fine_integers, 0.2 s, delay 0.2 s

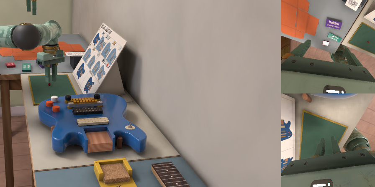R 433 -248 91, 0 -1 -100, -92 -38 1, 21. L 490 320 293, 0 0 -100, 0 -100 0, 110. Base. Camera -8 -1820 627, 46 82 -34, 88 -47 7
43327,-24787,9103,26046,-17414,52,2109,48960,31963,29262,-31402,-16,15,11000,0,0,0

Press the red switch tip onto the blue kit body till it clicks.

45970,-13591,7781,26462,-16901,35,2109,48948,31957,29249,-31417,-23,13,11000,7,9,7
